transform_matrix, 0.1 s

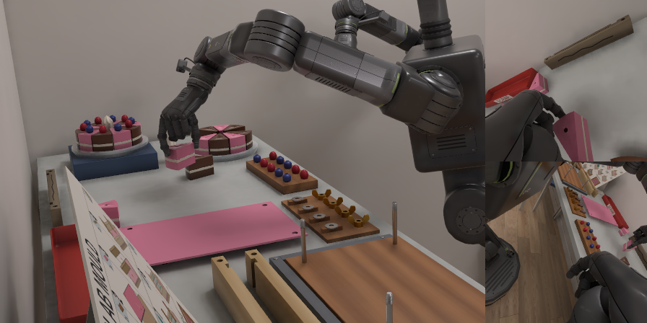R 296 -261 1013, 0 0 -100, 0 100 0, 51, tips 15 1 125, 15 92 126, 6 43 74, -10 40 66, -21 39 59. L 603 206 957, 0 1 -100, -50 -87 -1, 44, tips 15 -5 125, 15 -84 125, 6 -45 63, -10 -42 56, -22 -41 51. Base. Camera -24 1548 1337, 32 -90 -28, -95 -32 -7
right matrix: -1.000 0.000 -0.004 0.296 0.000 1.000 0.002 -0.261 0.004 0.002 -1.000 1.013; gripper: 0.051; thumb: 0.015 0.001 0.125; index: 0.015 0.092 0.126; middle: 0.006 0.043 0.074; ring: -0.010 0.040 0.066; little: -0.021 0.039 0.059
left matrix: 0.866 -0.500 0.001 0.603 -0.500 -0.866 0.006 0.206 -0.002 -0.005 -1.000 0.957; gripper: 0.044; thumb: 0.015 -0.005 0.125; index: 0.015 -0.084 0.125; middle: 0.006 -0.045 0.063; ring: -0.010 -0.042 0.056; little: -0.022 -0.041 0.051
base: 0.000 0.000 0.000

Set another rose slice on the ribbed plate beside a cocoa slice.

right matrix: -1.000 0.000 -0.004 0.296 0.000 1.000 0.003 -0.261 0.004 0.003 -1.000 1.012
left matrix: 0.746 -0.666 0.018 0.616 -0.666 -0.746 0.023 0.148 -0.002 -0.030 -1.000 0.981; gripper: 0.029; thumb: 0.016 -0.017 0.125; index: 0.015 -0.073 0.125; ring: -0.011 -0.043 0.056; little: -0.021 -0.041 0.051
